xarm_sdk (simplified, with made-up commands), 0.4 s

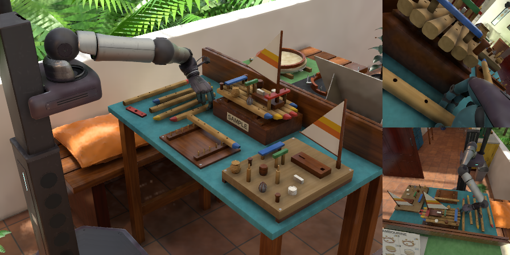R 649 -18 18, 0 -14 -99, -1 -99 14, 23, tips 15 28 124, 24 66 125, 6 66 125, -10 40 66, -21 39 59. Base. Camera -476 -1471 986, 50 70 -50, 80 -59 -3
arm.set_servo_cartesian([649.2, -17.7, 18.0, 172.0, 0.2, -0.6])
arm.set_gripper_position(203)
arm.move_thumb(15.2, 28.2, 124.4)
arm.move_index(23.9, 65.8, 125.3)
arm.move_middle(6.4, 66.4, 125.0)
arm.move_ring(-10.2, 40.3, 66.0)
arm.move_little(-21.3, 39.4, 59.2)
base.move(0.0, 0.0, 0.0)

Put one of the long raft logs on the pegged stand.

arm.set_servo_cartesian([649.1, -17.7, 19.6, 172.0, 0.2, -0.6])
arm.set_gripper_position(45)
arm.move_thumb(16.1, 42.9, 120.1)
arm.move_index(23.1, 58.9, 123.7)
arm.move_middle(6.4, 59.9, 123.3)
arm.move_ring(-10.2, 40.3, 62.2)
arm.move_little(-20.8, 39.4, 56.2)
base.move(0.0, -0.2, 0.0)
